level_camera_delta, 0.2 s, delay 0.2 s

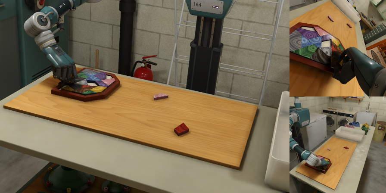R -246 612 1356, 0 100 -1, 86 0 -50, 7, tips 18 30 107, 18 61 108, 6 45 63, -10 43 56, -22 42 51. Base. Camera 656, 3 43 90, 100 -7 0

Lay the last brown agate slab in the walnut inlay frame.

R498501493500496499493t500506497i501493497m500500500r500500500l501499500 B500500500
